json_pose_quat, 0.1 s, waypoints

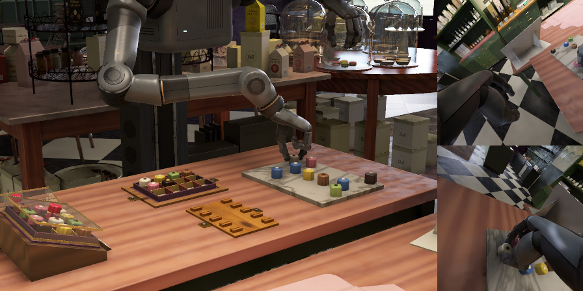R 542 -85 38, 1 2 -100, 68 74 2, 9, tips 16 27 123, 25 63 125, 6 43 72, -13 40 64. L 451 244 291, 0 0 -100, -100 0 0, 32, tips 17 -23 124, 26 -71 125, 6 -71 124, -15 -72 121. Camera 1509 -1359 506, -67 69 -27, 72 70 -1
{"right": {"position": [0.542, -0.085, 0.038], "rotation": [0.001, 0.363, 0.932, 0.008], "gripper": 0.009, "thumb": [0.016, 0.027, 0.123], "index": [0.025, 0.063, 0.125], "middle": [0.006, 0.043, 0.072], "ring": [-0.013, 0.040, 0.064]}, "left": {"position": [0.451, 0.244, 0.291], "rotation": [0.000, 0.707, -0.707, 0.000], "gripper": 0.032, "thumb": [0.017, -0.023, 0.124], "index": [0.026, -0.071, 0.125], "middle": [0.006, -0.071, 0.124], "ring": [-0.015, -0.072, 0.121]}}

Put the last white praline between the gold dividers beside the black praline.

{"right": {"position": [0.542, -0.085, 0.039], "rotation": [0.003, 0.369, 0.929, 0.005], "gripper": 0.000, "thumb": [0.017, 0.034, 0.122], "index": [0.025, 0.055, 0.123], "middle": [0.006, 0.043, 0.070], "ring": [-0.013, 0.040, 0.061]}, "left": {"ring": [-0.015, -0.071, 0.121]}}
